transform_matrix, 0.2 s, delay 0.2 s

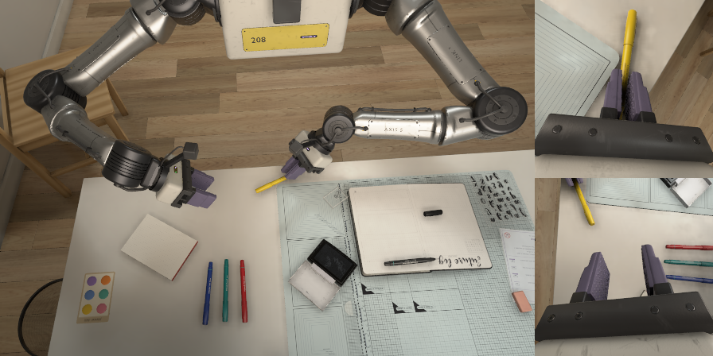R 458 -198 136, 6 75 -66, 95 15 26, 42. L 360 -5 23, 30 -65 -69, -91 -42 0, 9. Camera 819 -62 849, -47 0 -88, 5 100 -3
right matrix: -0.296 0.953 0.064 0.458 0.645 0.150 0.750 -0.198 0.705 0.263 -0.659 0.136; gripper: 0.042
left matrix: 0.290 -0.908 0.303 0.360 -0.631 -0.419 -0.653 -0.005 0.720 -0.001 -0.694 0.023; gripper: 0.009

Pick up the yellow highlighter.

right matrix: -0.291 0.954 0.072 0.448 0.659 0.146 0.738 -0.215 0.693 0.262 -0.671 0.149
left matrix: 0.284 -0.912 0.296 0.362 -0.633 -0.411 -0.657 -0.007 0.720 -0.001 -0.694 0.049; gripper: 0.000
